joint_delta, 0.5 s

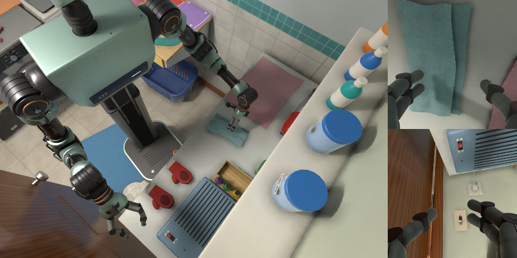R joints -4 12 137 7 -83 -81, 511 -260 1211, 77 0 -64, 0 100 0, 45, tips 0 -32 145, 12 31 146, -12 30 146. L joints -5 31 86 39 -81 -75, 393 400 912, 2 -13 -99, -31 94 -13, 84, tips 0 51 146, 12 -51 147, -12 -50 147. Torso joints 938. Base. Camera 617 -85 2033, -28 24 -93, 65 76 0

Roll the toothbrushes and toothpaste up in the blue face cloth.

R500500500500500500501t500500500i500500500m500501500 L508470474525519477500t500500500i500500500m500499500 B500500500
